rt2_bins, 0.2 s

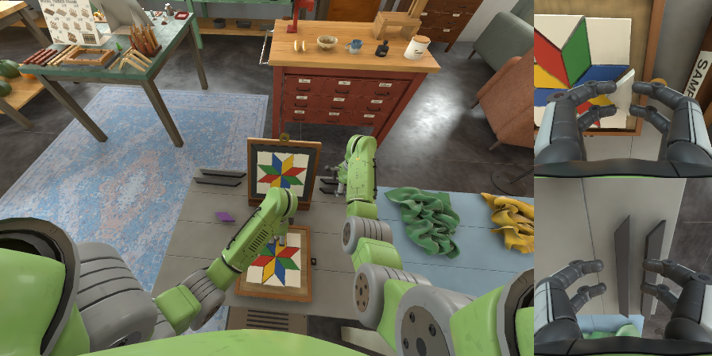R 586 -265 48, 0 1 -100, 100 1 0, 48, tips 19 -32 130, 18 32 130, -18 32 131, -18 -32 131. L 363 -9 48, 0 0 -100, 100 0 0, 18, tips 19 18 131, 18 -16 131, -18 -16 130, -18 17 131. Base. Camera 104 5 802, 55 5 -83, 9 -100 0

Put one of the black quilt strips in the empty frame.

0 128 110 118 126 126 126 176 128 130 128 128 125 128 128 125 128 128 131 128 128 128 122 128 128 132 248 128 128 128 128 128 128 128 128 128 128 128 128 128 128 128
